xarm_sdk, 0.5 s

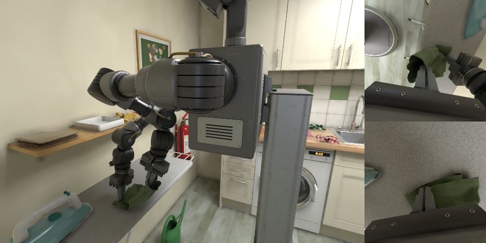R 533 47 907, 12 5 -99, 0 -100 -5, 3. L 368 46 1019, 34 0 -94, 94 -1 34, 4. Base. Camera -75 643 1451, 42 -88 -23, -90 -43 -1
right.set_servo_cartesian([533.2, 47.1, 906.6, -177.2, -6.9, -0.4])
right.set_gripper_position(23)
left.set_servo_cartesian([368.4, 46.4, 1019.1, 160.0, 0.0, 89.5])
left.set_gripper_position(29)
base.move(0.0, 0.0, 0.0)

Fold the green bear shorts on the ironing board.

right.set_servo_cartesian([533.7, 55.4, 908.5, -174.1, -7.2, -0.5])
right.set_gripper_position(40)
left.set_servo_cartesian([368.3, 46.4, 1019.2, 159.9, 0.0, 89.5])
left.set_gripper_position(0)
base.move(0.1, 0.0, 0.0)
